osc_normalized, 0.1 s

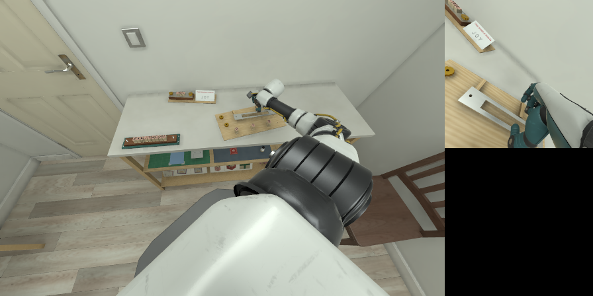R 399 -648 83, 0 0 -100, 85 -52 0, 31, tips 16 15 108, 16 79 108, 6 44 74, -10 40 66, -21 39 59. Base. Head -43 58. Camera 42 -54 708, 38 -35 -85, -68 -73 0

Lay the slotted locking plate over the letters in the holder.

[-0.001, -0.011, -0.048, 0.000, 0.000, 0.000, 0.34, 0.000, 0.000, 0.000, 0.000, 0.000, 0.000, 0.000, 0.000, 0.000, 0.000, 0.000, 0.000, 0.000, 0.000, 0.000, 0.000, 0.000, 0.000, 0.000, 0.000]
